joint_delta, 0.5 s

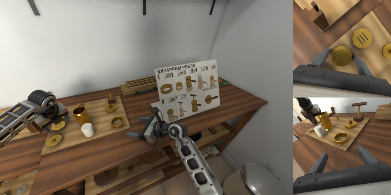R joints 15 0 -30 96 -129 57 -45, 447 111 54, 31 86 -40, 94 -34 0, 88. L joints 13 58 -9 94 -141 92 73, 420 515 30, 14 32 -94, 92 -40 0, 76. Torso joints 394. Base. Camera 126 12 481, 79 11 -61, 14 -99 0

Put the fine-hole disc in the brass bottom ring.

L507514508515517517492475 B500500500
